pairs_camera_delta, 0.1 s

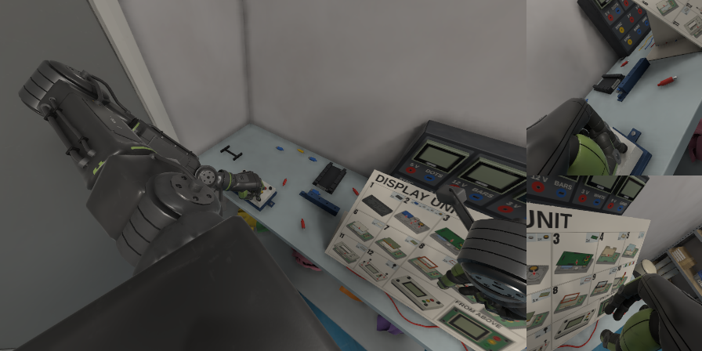R 368 210 342, 0 66 75, 100 5 -4, 19, tips 15 30 124, 24 64 125, 6 64 125, -10 41 66, -22 39 59. L -21 80 648, 25 57 78, -90 43 -2, 0, tips 21 -44 81, 18 -46 124, 6 -44 74, -10 -40 66, -23 -39 59. Base. Head 53 49. Camera 598, 0 -66 -75

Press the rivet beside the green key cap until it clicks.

R: position x=+0 y=-1 z=+1 rotation rx=-0.1 ry=+0.0 rz=+0.0 grip=-1 thumb thumb_x=+0 thumb_y=+0 thumb_z=+0 index index_x=+0 index_y=+0 index_z=+0 ring ring_x=+0 ring_y=+0 ring_z=+0 little little_x=+0 little_y=+0 little_z=-1 | L: position x=-2 y=+6 z=+10 rotation rx=-0.4 ry=-0.7 rz=+0.7 thumb thumb_x=+1 thumb_y=+0 thumb_z=+1 index index_x=-2 index_y=-12 index_z=+3 middle middle_x=+0 middle_y=+0 middle_z=+1 ring ring_x=+0 ring_y=+0 ring_z=+0 little little_x=+0 little_y=+0 little_z=+0 | base forward=+0 left=+0 turn_left=+0.0 | head pan=-0.1 tilt=+0.0
